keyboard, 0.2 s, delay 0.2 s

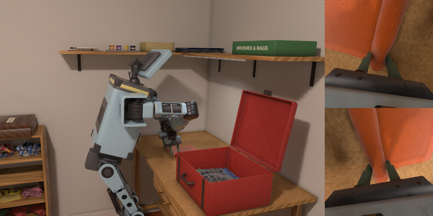R 105 737 1908, 19 98 4, 95 -19 26, 40. L 55 738 2081, 18 98 5, -95 18 -27, 42. Base. Camera 767, 0 21 98, 100 -2 0

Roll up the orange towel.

R> d2 w1 k1 j5 x7 L> d3 w1 k2 j5 x8
